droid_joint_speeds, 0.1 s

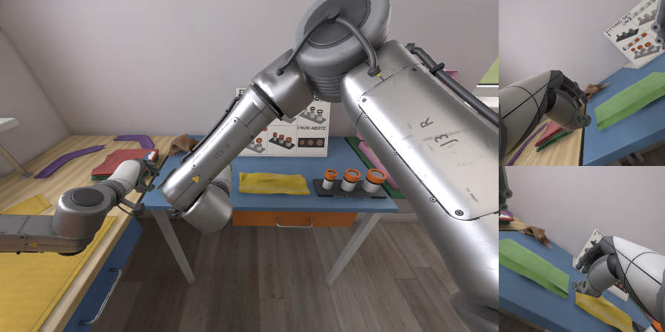R joints 121 13 -108 110 -136 89 -44, 577 98 857, 58 0 -82, 82 0 58, 25, tips 15 30 134, 25 71 136, 7 71 135, -11 43 71. L joints 74 91 -109 138 -20 -61 120, 577 313 856, 57 0 -82, -82 0 -57, 26, tips 15 -30 134, 25 -71 135, 7 -72 135, -11 -44 72. Torso joints 545. Base. Head 0 38. Camera 141 3 1256, 79 0 -62, 0 -100 0

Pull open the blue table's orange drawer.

[0.03, 0.35, -0.14, 0.37, -0.24, -0.23, 0.03, 0.75, -0.001, -0.022, 0.000, 0.000, 0.000, 0.000, 0.000, 0.013, -0.001, 0.000, 0.000, 0.000, 0.00, -0.01, 0.00, 0.00, 0.01, -0.01, -0.01, 0.76, 0.000, 0.000, 0.000, 0.000, 0.000, 0.000, 0.000, 0.000, 0.000, 0.000, 0.000, 0.000, 0.001, 0.000, 0.000, 0.00, 0.00, 0.00]
